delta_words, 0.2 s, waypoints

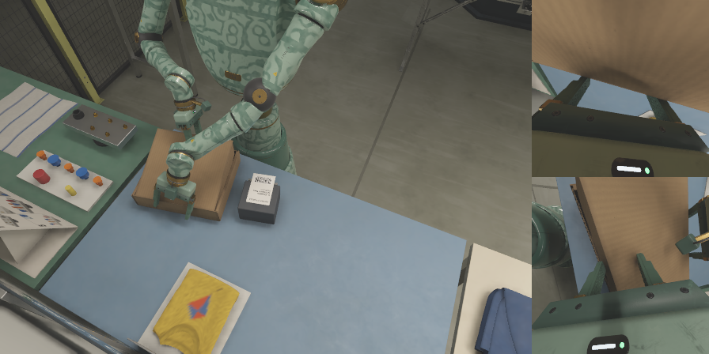R -267 937 788, 11 91 -39, -25 -36 -90, 56. L -330 1003 557, -30 89 -33, 92 19 -33, 100. Base. Camera 1060, -2 83 56, 100 3 0

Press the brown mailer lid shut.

R left 1 down 6 near 2 tipaway 0 close 2 L right 1 down 2 away 2 cw 1 close 1 B500500500
